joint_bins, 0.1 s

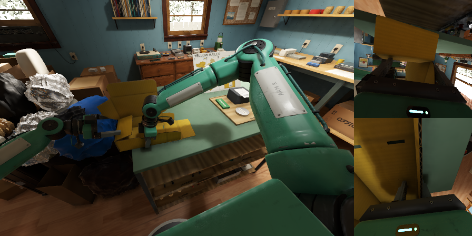R joints 111 23 -120 108 107 -49 167, 519 -12 17, 1 26 -97, -100 3 0, 33. L joints 64 52 -68 102 130 -41 120, 607 106 98, 15 -94 -32, 99 15 2, 110. Torso joints 529. Base. Head -20 41. Camera 131 -28 488, 71 -26 -66, -34 -94 0

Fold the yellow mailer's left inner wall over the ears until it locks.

128 128 128 128 128 128 128 73 128 128 128 128 128 128 128 255 128 128 128 128 128 128
